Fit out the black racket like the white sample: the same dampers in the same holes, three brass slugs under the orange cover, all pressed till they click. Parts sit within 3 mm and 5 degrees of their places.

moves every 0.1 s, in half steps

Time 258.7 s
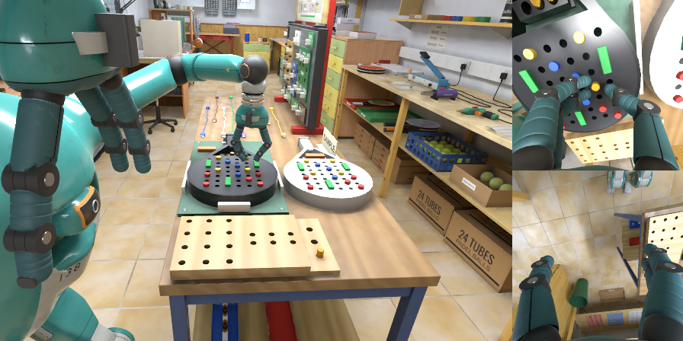C526 R467537309500600500503500600126t500425646i512574647m488574647e411503266 L499593459500600500598500480018t500518645i512483646m488483647e440544507

L528500445500464500500
L528500447500464500500
L526502447500464500500
L526500445500464500500
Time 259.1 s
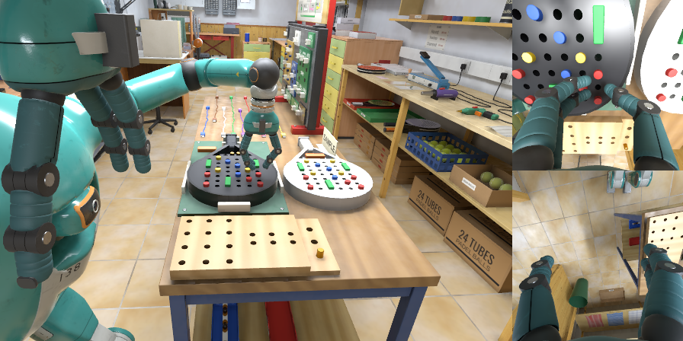C526 R467537309500600500503500600126t500425646i512574647m488574647e411503266 L504593449500600500600500504018t500518645i512483646m488483647e451546500

L526500447500464498500
L526500447500462498500
L525500447500462500500
L525500449500464500500
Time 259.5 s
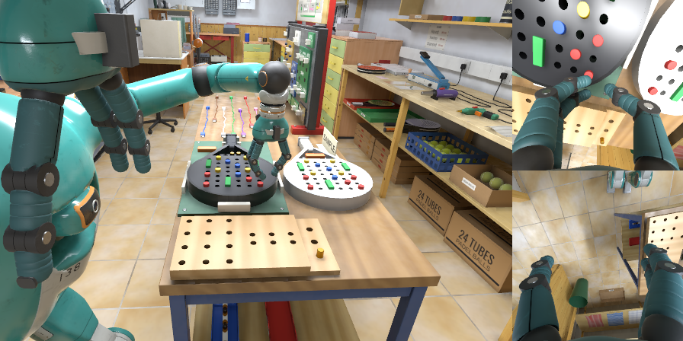C526 R467537309500600500503500600126t500425646i512574647m488574647e411503266 L510593435500600500593500535018t500518645i512483646m488483647e462548492

L526500447500464500500
L526500447500464500500
L526500447500464498500
L525500447500464498500
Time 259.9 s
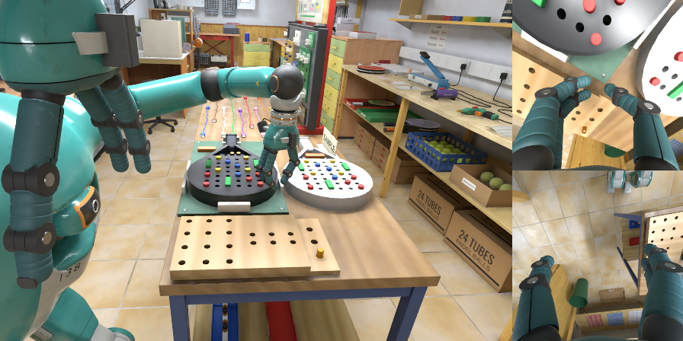C526 R467537309500600500503500600126t500425646i512574647m488574647e411503266 L516593423500600500580500560018t500518645i512483646m488483647e470549483

L526500447500464500500
L526500445500464500500
L528500445500464498500e529492449
L528500445500464498500
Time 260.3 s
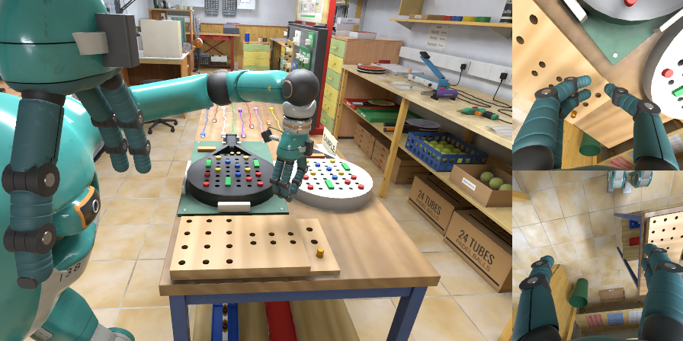C526 R467537309500600500503500600126t500425646i512574647m488574647e411503266 L522593411500600500560500580018t500518645i512483646m488483647e477549471

L528500443500464500500
L530502440500464500500
L530502438500464498500
L531502436500464498500
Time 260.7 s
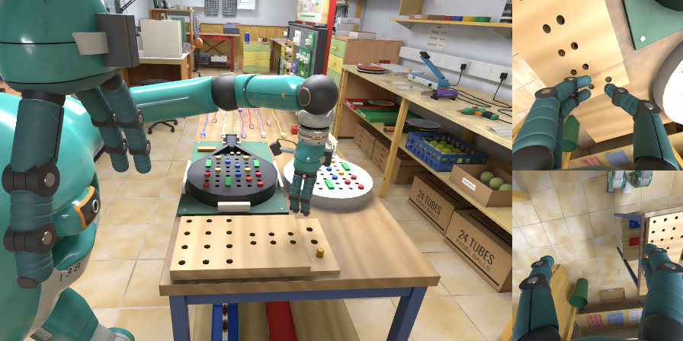C526 R467537309500600500503500600126t500425646i512574647m488574647e411503266 L529593398500600500536500593018t500518645i512483646m488483647e483549458

L533506434500464498500
L531520436500466498500
L528532441500468500500
L520538458500474500500
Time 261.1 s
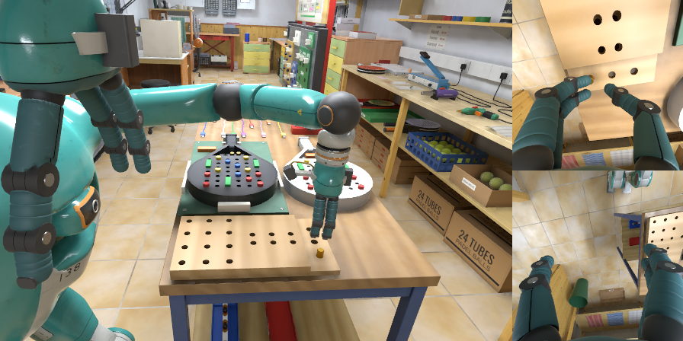C526 R467537308500600500503500600126t500425646i512574647m488574647e411503266 L535598384499600500511500599018t500518645i512483646m488483647e486550441

L512534479500482498500
L503524494498490498500
L500510498
L500502500500498500500
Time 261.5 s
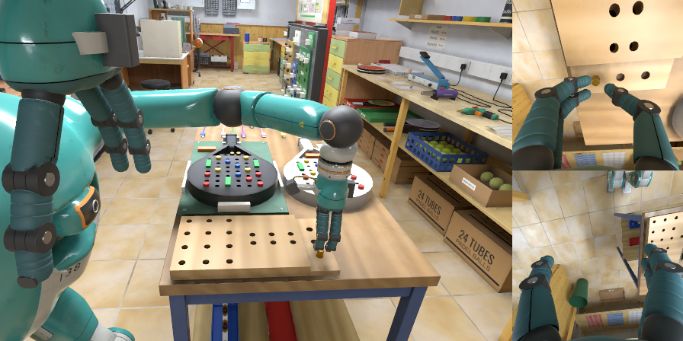C526 R467537309500600500503500600126t500425646i512574647m488574647e411503266 L536602382500600500504500600018t500518645i512483646m488483647e486553438

hold
hold
L500504500
L500512500
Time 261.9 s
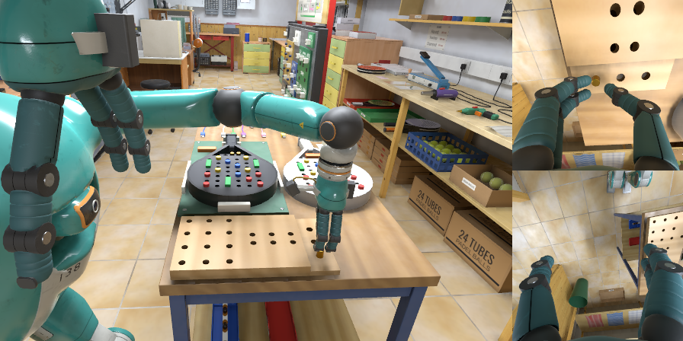C526 R467537309500600500503500600126t500425646i512574647m488574647e411503266 L536603382500600500503500600018t500518645i512483646m488483647e486553438

L500520500
L500522500
L500520502
L500518502
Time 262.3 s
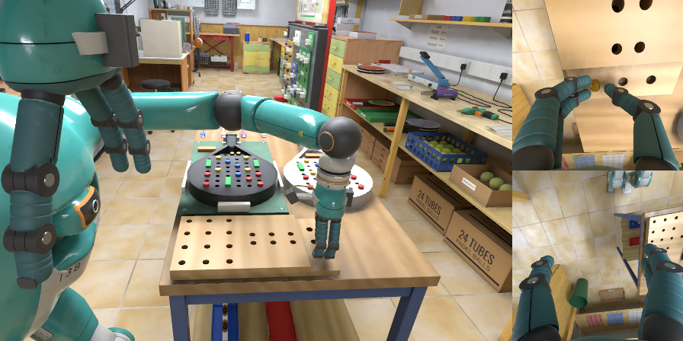C526 R467537309500600500503500600126t500425646i512574647m488574647e411503266 L536608382500600500504500600018t500518645i512483646m488483647e487555438

L500514500
hold
hold
Lt500496500i500504500m500505500
hold
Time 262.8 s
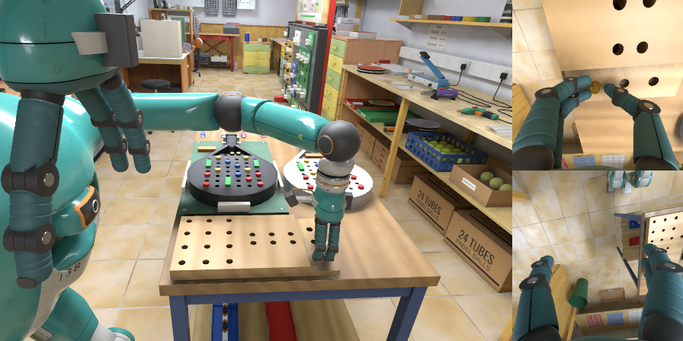C526 R467537308500600500503500600126t500425646i512574647m488574647e411503266 L536609382500600500504500600017t500518645i512484646m488484647e487556439

Lt500496500m500505500
Lt500496500i500504500m500505500
Lt500496500i500504500m500505500
Lt500496500i500504500m500505500
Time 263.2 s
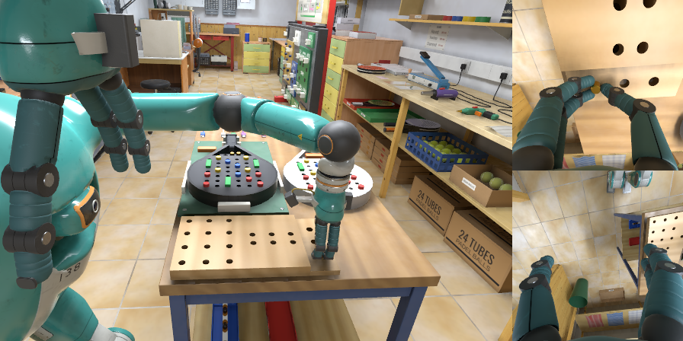C526 R467537308500600500503500600126t500425646i512574647m488574647e411503266 L536609382500600500504500600008t500513645i512488646m488489647e487556439

Lt500501500i500504500m500500499
Lt500497499i500501500m500503499
Lt500492496i500504498m500507497
Lt500487494i500508496m500510496
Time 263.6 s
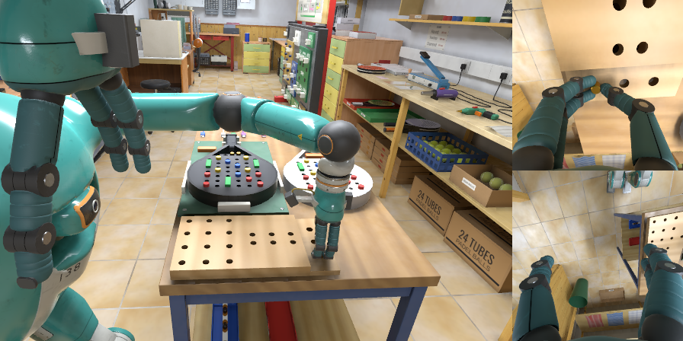C526 R467537309500600500503500600126t500425646i512574647m488574647e411503266 L536609382500600500504500600004t500511645i512490646m488490646e487556439

Lt500487494i500509496m500511496
Li500509496m500509496
Li500510496
Lm500508497
hold
L500498500
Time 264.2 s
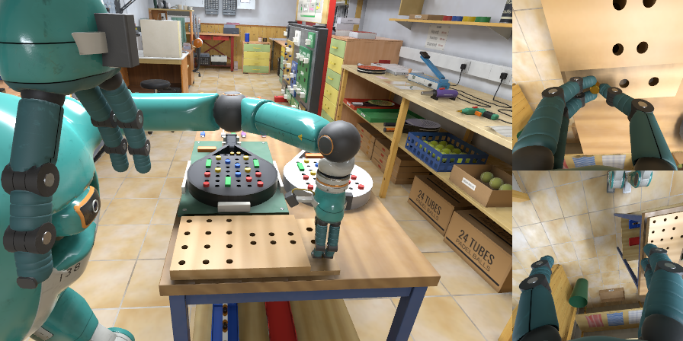C526 R467537309500600500503500600126t500425646i512574647m488574647e411503266 L536609382500600500503500600001t500509644i512490646m488492646e487556439

L500492500
L500486500
L500480500
L500476500
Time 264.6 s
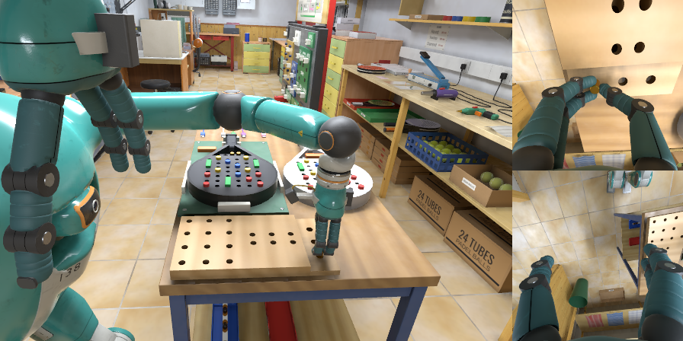C526 R467537309500600500503500600126t500425646i512574647m488574647e411503266 L536606382500600500504500600001t500509644i512490646m488492646e487555438

L500470502500502500500
L497464508
L492458517500502500500
L485456528
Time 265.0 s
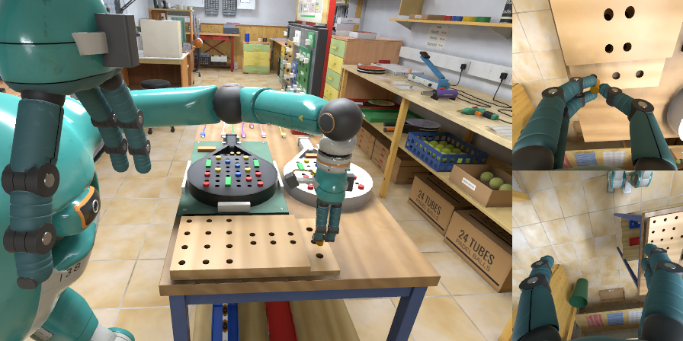C526 R467537308500600500503500600126t500425646i512574647m488574647e411503266 L535600384500600500505500600001t500509644i512490646m488492646e486551440

L476462543500502500500
L472470553500504500500
L468480558500504500500
L466488560500504500500
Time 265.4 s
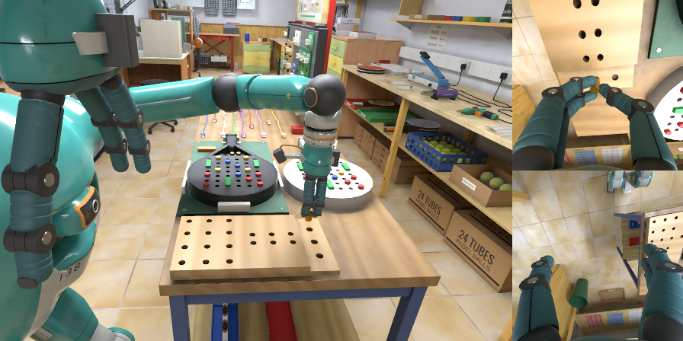C526 R467537309500600500503500600126t500425646i512574647m488574647e411503266 L529591395501600500507500600001t500509644i512490646m488492646e484548454

L466494562500504502500
L466496562500504502500
L466500562500504502500
L468500562500504502500
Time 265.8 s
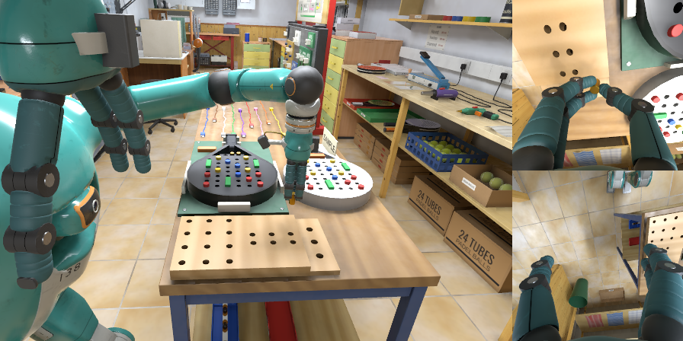C526 R467537309500600500503500600126t500425646i512574647m488574647e411503266 L522591409501600500510500599001t500509644i512490646m488493646e478548469

L468500562500504502500
L466500562500504500500
L466500562500504500500
L466498562500504502500
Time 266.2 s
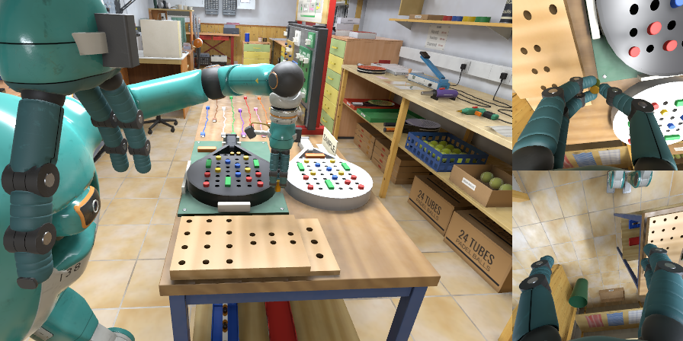C526 R467537309500600500503500600126t500425646i512574647m488574647e411503266 L515591423501600500513500599001t500509644i512490646m488493646e470547482

L466500562500506502500
L466500562t500490496i500511495
L466500562500504500500
L466498560500506500500
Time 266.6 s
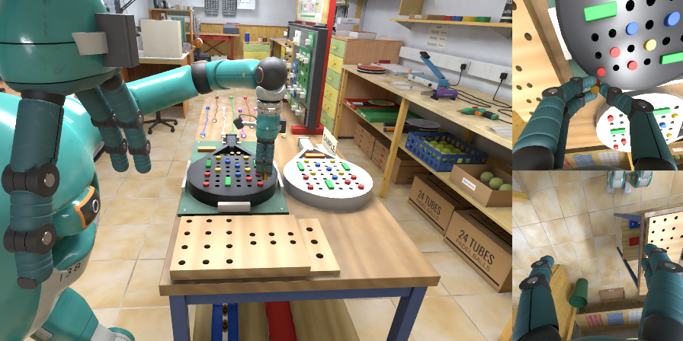C526 R467537309500600500503500600126t500425646i512574647m488574647e411503266 L507591437501600499517500599001t500510644i512490646m488493646e460546494

L468500562
L468500562502504502500
L466500562502506502500
L466500562
